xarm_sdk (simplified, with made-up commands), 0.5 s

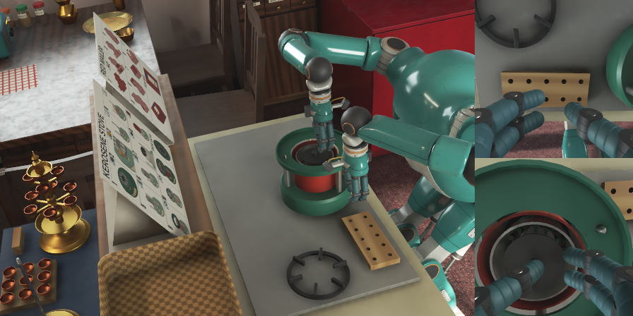R 424 9 212, 1 8 -100, 2 100 8, 18, tips 0 -18 145, 12 17 147, -12 17 146. L 428 237 210, -1 -8 -100, -2 -100 8, 18, tips 0 19 145, 12 -17 146, -12 -17 146. Base. Camera 921 1342 1245, -14 -79 -60, -96 26 -11
right.set_servo_cartesian([424.3, 9.4, 212.4, 175.2, 0.4, 178.8])
right.set_gripper_position(121)
right.move_thumb(0.0, -18.0, 145.4)
right.move_index(11.5, 17.0, 147.0)
right.move_middle(-11.5, 16.9, 146.3)
left.set_servo_cartesian([428.3, 237.4, 210.4, 175.4, 0.4, -1.5])
left.set_gripper_position(122)
left.move_thumb(0.0, 18.7, 145.1)
left.move_index(11.5, -16.6, 146.5)
left.move_middle(-11.5, -16.6, 146.4)
base.move(0.0, 0.0, 0.0)

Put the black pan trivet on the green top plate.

right.set_servo_cartesian([424.4, 9.5, 212.3, 175.3, 0.4, 178.8])
right.set_gripper_position(123)
right.move_thumb(0.0, -18.3, 145.5)
right.move_index(11.5, 16.9, 147.0)
right.move_middle(-11.5, 17.9, 146.2)
left.set_servo_cartesian([428.2, 237.6, 210.4, 175.4, 0.4, -1.5])
left.move_thumb(0.0, 18.8, 145.1)
left.move_index(11.5, -16.7, 146.4)
base.move(-9.8, 82.6, 0.0)
